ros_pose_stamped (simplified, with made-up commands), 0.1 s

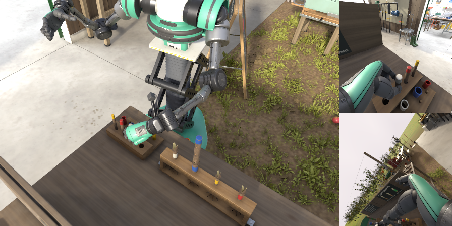R 490 -270 424, 35 94 4, 93 -34 -10, 96, tips 15 -12 123, 21 106 124, 4 106 125, -13 107 122, -28 104 102. L 606 103 107, -34 -51 -79, -83 55 1, 5, tips 15 -31 124, 16 -58 125, 6 -44 70, -10 -40 62, -21 -39 56. Base. Camera 1144 567 953, -61 -32 -73, -47 88 0
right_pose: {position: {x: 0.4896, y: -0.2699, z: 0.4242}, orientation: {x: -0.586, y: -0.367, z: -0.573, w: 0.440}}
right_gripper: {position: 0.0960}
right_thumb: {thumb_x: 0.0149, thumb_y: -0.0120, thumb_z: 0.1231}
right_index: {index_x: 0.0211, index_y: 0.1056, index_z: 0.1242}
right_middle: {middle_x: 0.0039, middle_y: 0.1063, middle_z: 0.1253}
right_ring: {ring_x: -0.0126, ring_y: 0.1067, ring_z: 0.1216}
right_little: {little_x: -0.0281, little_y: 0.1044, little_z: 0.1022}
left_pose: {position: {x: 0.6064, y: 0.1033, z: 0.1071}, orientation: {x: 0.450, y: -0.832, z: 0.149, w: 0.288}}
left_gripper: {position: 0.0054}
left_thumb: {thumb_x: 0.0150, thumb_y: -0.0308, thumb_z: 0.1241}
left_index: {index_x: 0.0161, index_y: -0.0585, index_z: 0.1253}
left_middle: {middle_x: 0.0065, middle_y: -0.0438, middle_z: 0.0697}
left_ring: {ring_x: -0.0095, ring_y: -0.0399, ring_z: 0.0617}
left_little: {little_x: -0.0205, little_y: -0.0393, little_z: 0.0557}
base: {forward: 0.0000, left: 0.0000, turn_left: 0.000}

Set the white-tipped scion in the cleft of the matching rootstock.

right_pose: {position: {x: 0.4895, y: -0.2700, z: 0.4242}, orientation: {x: -0.586, y: -0.367, z: -0.573, w: 0.440}}
left_pose: {position: {x: 0.6066, y: 0.1033, z: 0.1217}, orientation: {x: 0.450, y: -0.832, z: 0.149, w: 0.287}}
left_gripper: {position: 0.0000}
left_thumb: {thumb_x: 0.0159, thumb_y: -0.0430, thumb_z: 0.1204}
left_index: {index_x: 0.0181, index_y: -0.0465, index_z: 0.1213}
left_middle: {middle_x: 0.0065, middle_y: -0.0438, middle_z: 0.0667}
left_ring: {ring_x: -0.0095, ring_y: -0.0399, ring_z: 0.0587}
left_little: {little_x: -0.0205, little_y: -0.0393, little_z: 0.0537}
